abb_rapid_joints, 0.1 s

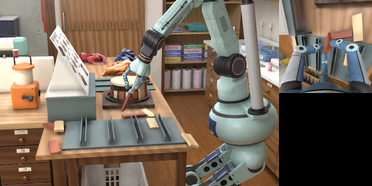R joints -29 6 114 -40 41 -100, 442 145 153, 39 -18 -90, -83 36 -43, 27, tips 0 -15 143, 24 9 145, -23 9 146. Torso joints 180. Base. Camera 464 1737 633, -4 -95 -30, -100 4 0
MoveAbsJ [-28.7,6.0,114.4,-40.4,40.8,-99.7], vmax, fine, tool0;
g_MoveTo 27.3;
Set_thumb [0.0,-14.9,143.2];
Set_index [23.6,8.6,145.2];
Set_middle [-23.4,8.8,145.7];
Set_torso [180.0];
Set_base [0.0,0.0,0.0];

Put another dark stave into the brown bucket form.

MoveAbsJ [-21.3,4.6,113.0,-28.7,45.1,-104.5], vmax, fine, tool0;
g_MoveTo 12.7;
Set_thumb [0.0,-13.9,143.0];
Set_index [11.5,6.9,141.5];
Set_middle [-11.3,6.7,141.8];
Set_base [-0.1,0.2,0.0];
